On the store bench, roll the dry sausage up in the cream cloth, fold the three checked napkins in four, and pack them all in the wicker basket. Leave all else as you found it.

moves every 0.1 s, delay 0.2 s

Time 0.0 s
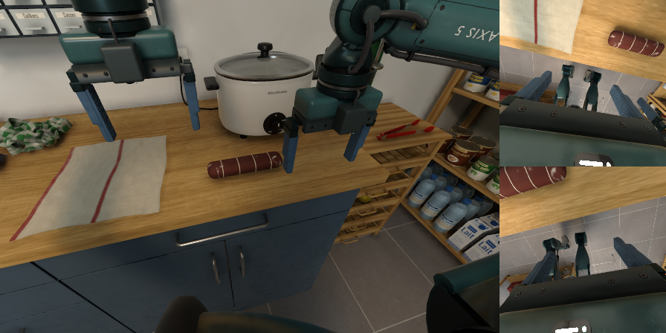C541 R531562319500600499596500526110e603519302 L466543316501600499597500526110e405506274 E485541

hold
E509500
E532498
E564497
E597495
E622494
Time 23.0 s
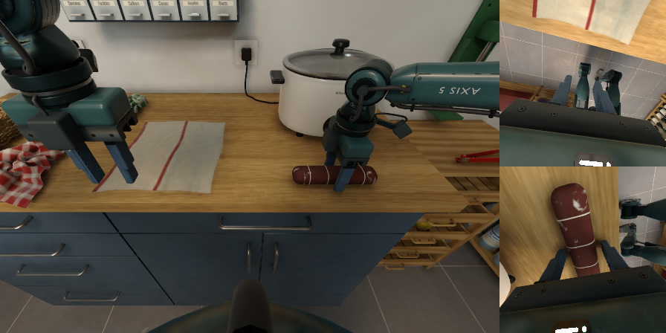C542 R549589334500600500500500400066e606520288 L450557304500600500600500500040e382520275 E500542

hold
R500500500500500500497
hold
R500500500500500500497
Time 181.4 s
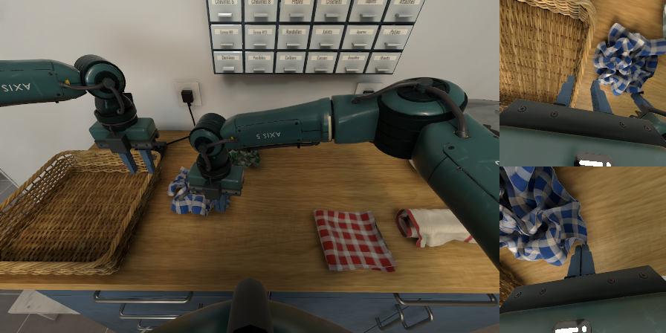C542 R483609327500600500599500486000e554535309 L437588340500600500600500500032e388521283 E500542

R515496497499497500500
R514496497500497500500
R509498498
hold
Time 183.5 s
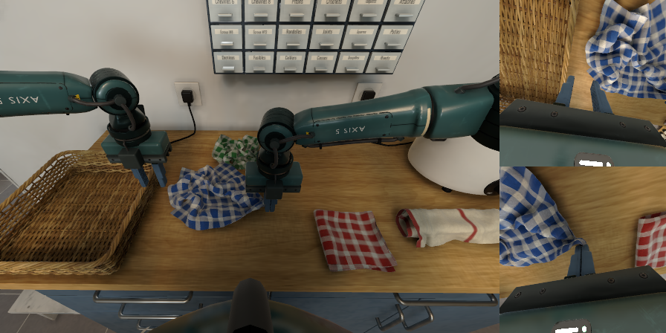C542 R514605324500600500600500500000e584529303 L446591332500600500600500500032e389520284 E500542

R520500500 L507504498
R520500500 L507504497
R518500500 L507504497
R511500500 L504503498
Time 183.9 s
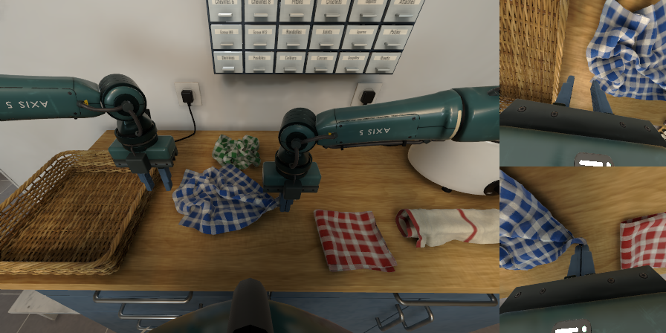C542 R522605324500600500600500500000e590529301 L449593331500600500600500500032e390521285 E500542

hold
hold
hold
hold
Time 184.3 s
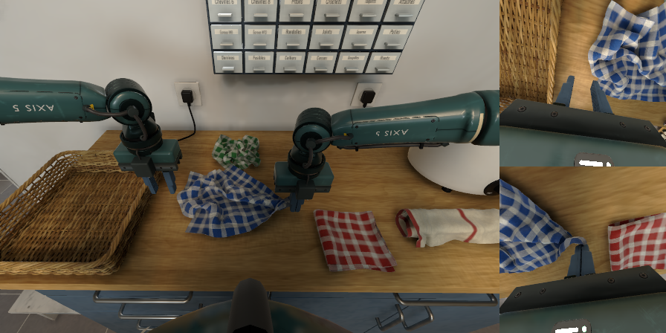C542 R527605324500600500600500500000e594529298 L451594330500600500600500500032e391521286 E500542

R500500500500496500500 L508505495500503500500
R499501499500493500500 L517511489500505500500
R499502499500492500500 L521513486500506500500
R498502499500491500500 L520512486500505500500
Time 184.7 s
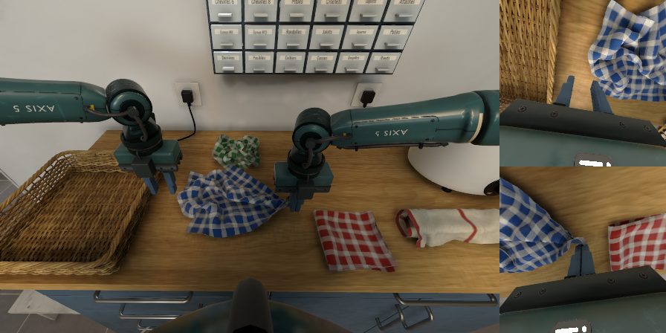C542 R527605324500600500600500504000e594530299 L453596328500600500600500497032e393522288 E500542

R498501498500491500500 L519513486499505500500e511500509
R498501498500491500500 L519513487500506500500
R499501499500491500500 L520512487500506500500
R499501499500492500500 L519511488500505499500
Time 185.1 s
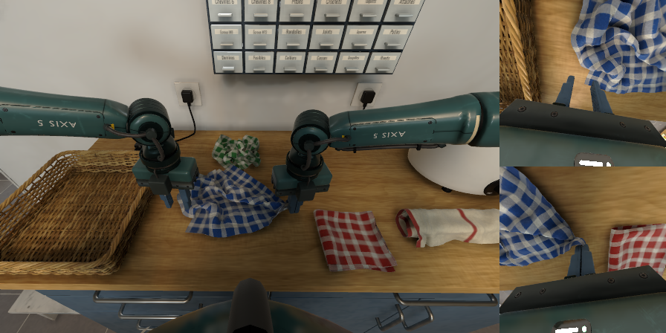C542 R526606323500600500599500515000e594530299 L461600323500600500600500490032e396522291 E500542

R499501499 L512507492
L503502497500501500500
hold
L500500500
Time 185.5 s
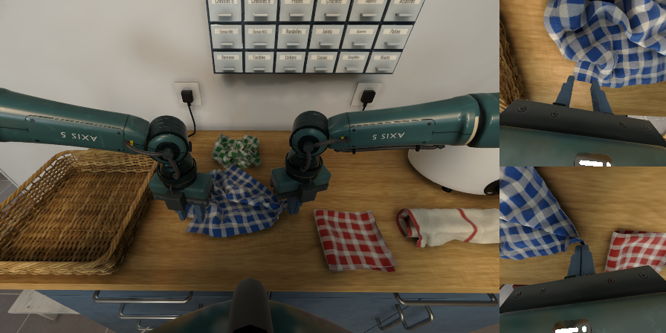C542 R526606323500600500597500525000e594530299 L468605318500600500599500483032e401523294 E500542

L500502500
L502512499
L503522499
L502520499
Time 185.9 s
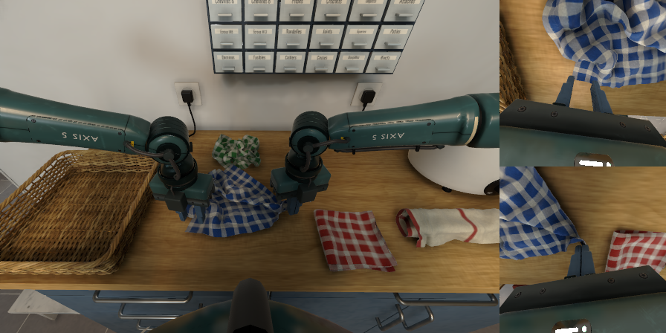C542 R526606323500600500597500525000e594530299 L468605318500600500598500483032e401523295 E500542

L501513500
L500509500
L500508500
L500505500
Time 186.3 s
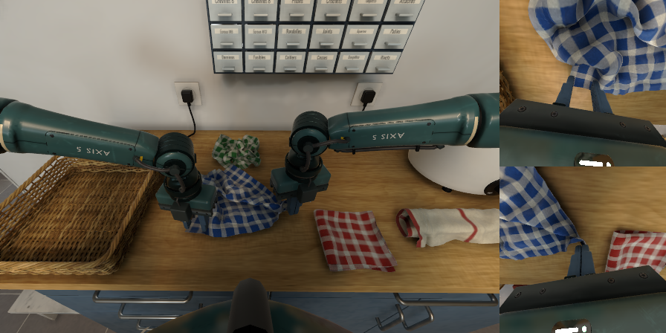C542 R526606323500600500597500525000e594530299 L469613318500600500599500483032e403528297 E500542

hold
hold
L500502500500500500496
hold
hold
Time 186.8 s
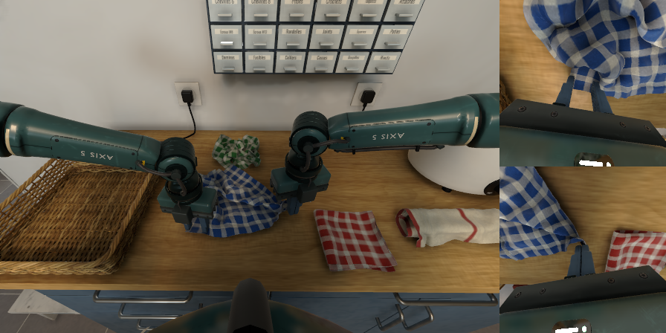C542 R526606323500600500597500525000e594530299 L469615318500600500598500483032e403528297 E500542

hold
L500502499500500500495
hold
hold
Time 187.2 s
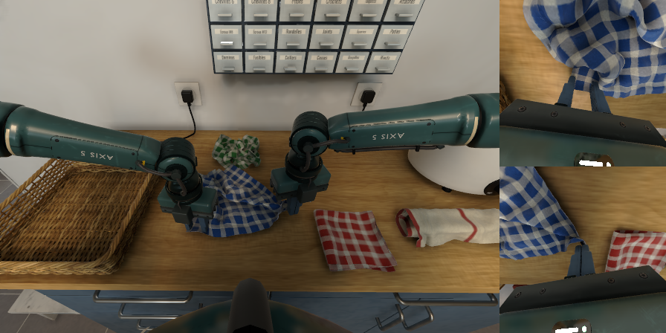C542 R526606323500600500597500525000e594530299 L470615318500600500599500483024e403528297 E500542

hold
L499502500499500500496
hold
L499502500500500500497
hold
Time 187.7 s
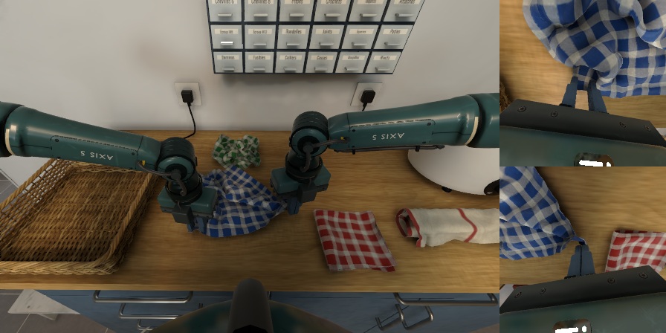C542 R526606323500600500597500525000e594530299 L469615318500600500599500483019e403528297 E500542

L500502499500500500497
hold
hold
hold
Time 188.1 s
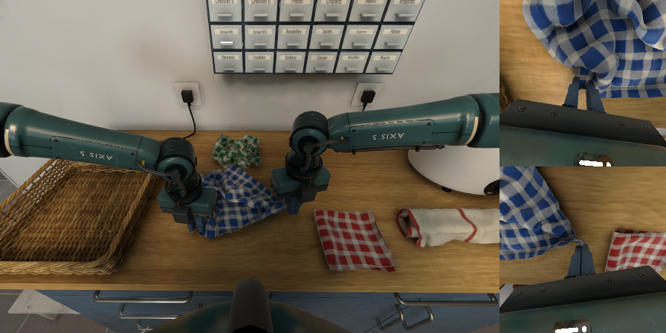C542 R526606323500600500597500525000e594530299 L469615318500600500599500483014e403529297 E500542

L500502499499500500495
hold
hold
hold
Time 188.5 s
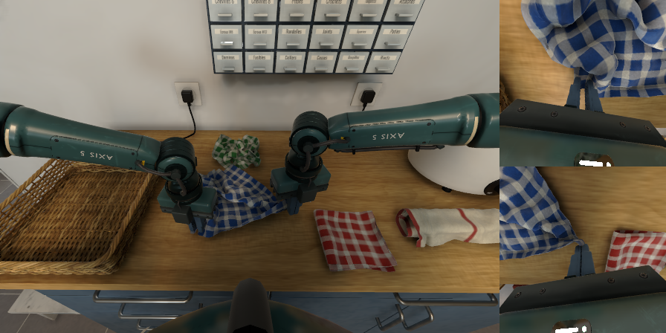C542 R526606323500600500597500525000e594530299 L469615318500600500599500483010e403529297 E500542

L500502500500501500497
hold
hold
hold
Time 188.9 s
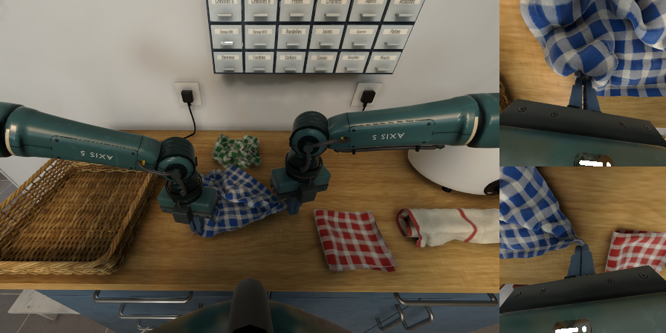C542 R526606323500600500597500525000e594530299 L470615318500600500598500482004e403529297 E500542

hold
hold
L500500500
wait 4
L500501500500500500495
hold
L500501500
hold
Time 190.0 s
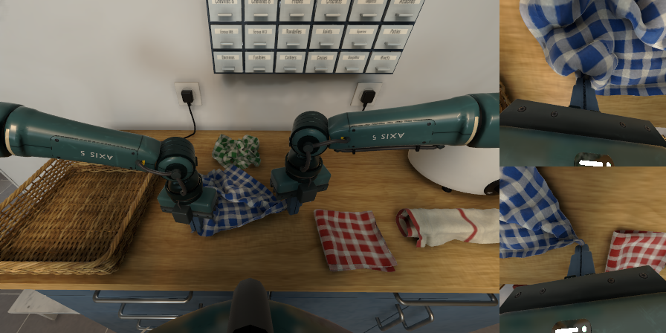C542 R526606323500600500597500525000e594530299 L470615318500600500598500482001e403529297 E500542

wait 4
R501493496500497500500 L500488500500497500500
R502486491500493500500 L500475500500493500500
R502482489500492500500 L500469500500492500500
R502483489500493500500 L501469500500493500500
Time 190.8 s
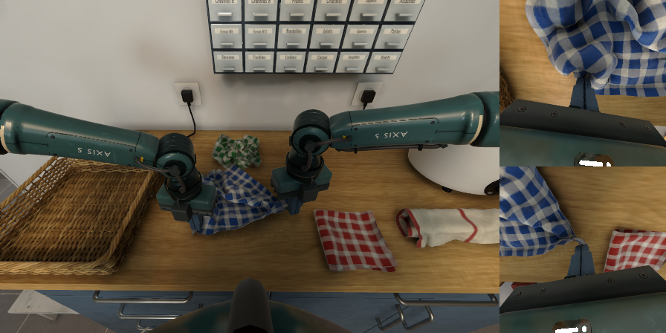C542 R526603321500600500595500530000e595529298 L469609318500600500599500487001e402526296 E500542

R502481490500493500500 L501469500500492500500
R503479490500492500500 L501468498500492500500
R504475491500494499500 L502468497e501482494
R505472493500497500500 L503468496
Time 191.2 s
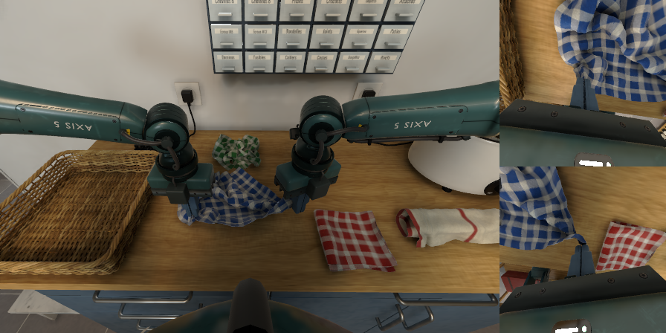C542 R527596317500600500592500539000e597526296 L470597318500600500600500498001e401521294 E500542

R506469494500497500500 L503467496
R507467494499497500500 L503466495
R506467494499497500500e506484490 L504467495
R506467494500497500500 L504467494
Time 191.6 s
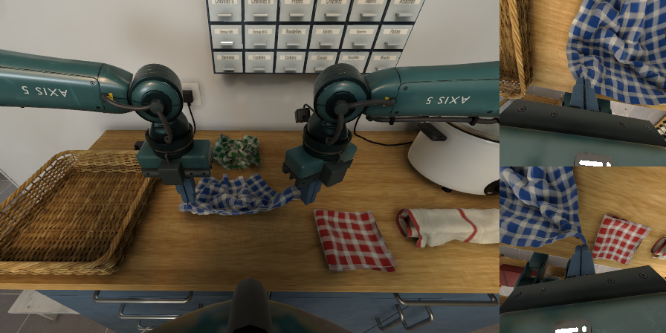C542 R529583314500600500589500545000e600521293 L471583316500600500600500500001e400514291 E500542

R506466493500497500500 L503467493
R505468492500498499500 L503468493e502484492
R503469490 L502469491
R502470488500499500500 L501471489
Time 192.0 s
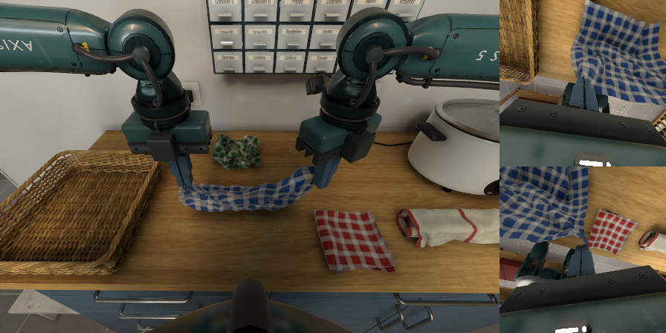C542 R532568311500600500587500549000e603515288 L472568313500600500600500500001e400508288 E500542

R502471487 L501471487
R501472486499500500500e500485491 L500471486
R500472485 L500472486
R499472486 L500473486
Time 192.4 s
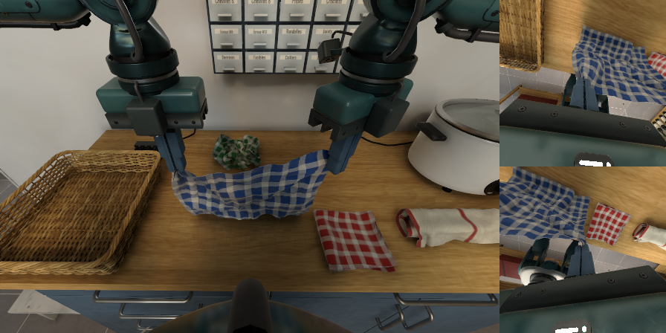C542 R533555306500600500587500550000e604509285 L473555308500600500600500499001e400502284 E500542

R499475488 L500476488
R500479489 L500479490e501489491
R500485492 L500485493
R500491495 L500491495
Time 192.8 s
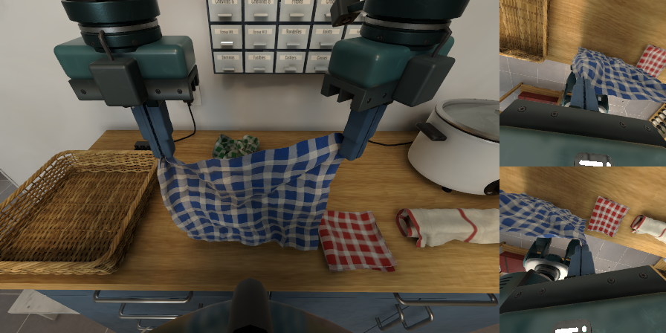C542 R533542299500600500587500549000e604503281 L473542301500600500600500499001e400497279 E500542

L500496498
hold
hold
R500500500
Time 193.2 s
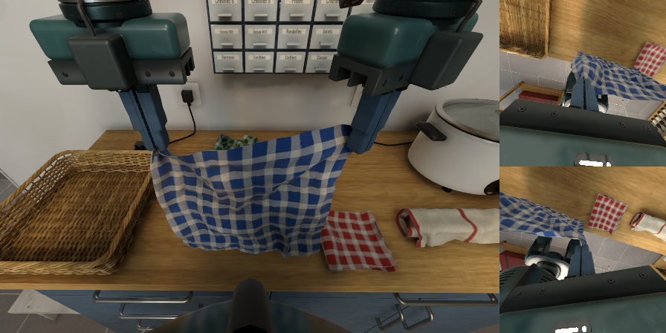C542 R533540298500600500587500549000e603502280 L473540300500600500600500499001e400495278 E500542

hold
hold
hold
hold
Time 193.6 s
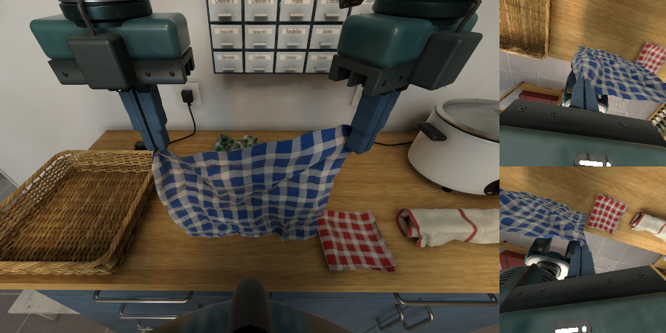C542 R533540298500600500587500549000e603502280 L473540300500600500600500499001e400495279 E500542

hold
hold
hold
hold
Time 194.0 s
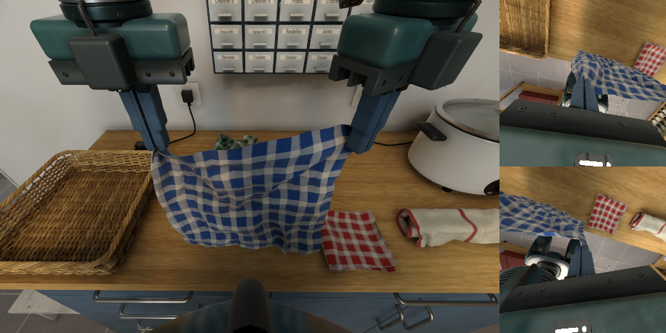C542 R533540298500600500587500549000e603502280 L473540300500600500600500499001e400495279 E500542

hold
hold
hold
hold
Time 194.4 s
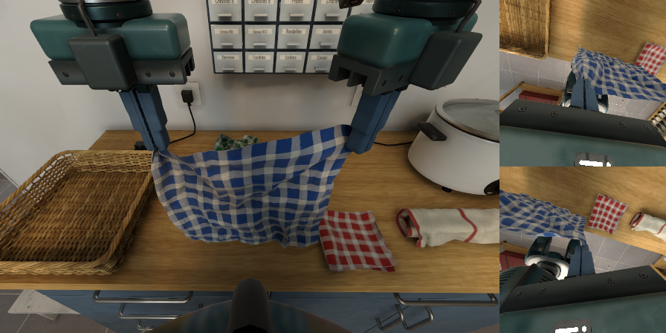C542 R533540298500600500587500549000e603502280 L473540300500600500600500499001e400495279 E500542

hold
hold
hold
hold
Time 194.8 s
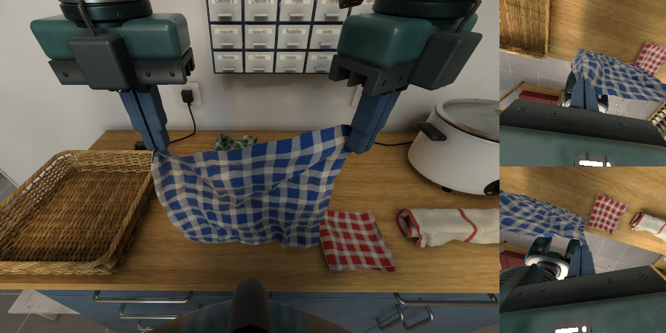C542 R533540298500600500587500549000e603502280 L473540300500600500600500499001e400495279 E500542

hold
hold
hold
hold
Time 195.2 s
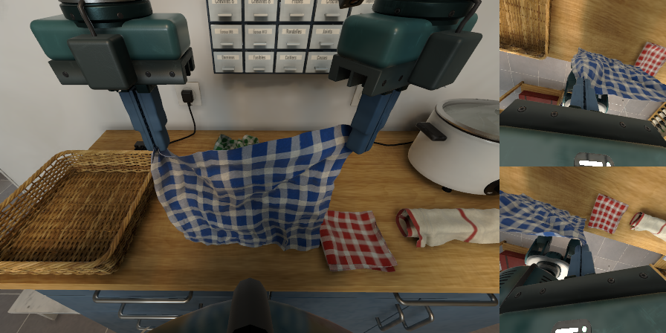C542 R533540298500600500587500549000e603502280 L473540300500600500600500499001e400495279 E500542

hold
hold
hold
R498500494 L498500493
R496500487 L496501487
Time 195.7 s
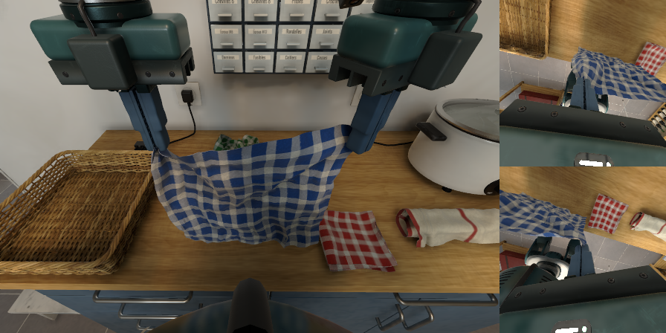C542 R533540298500600500587500549000e603502280 L473540300500600500600500499001e400495279 E500542

R495500483e500494495 L494501484
R495501484 L494500484500499500500
R496501484 L495500484
R496501485 L495501485
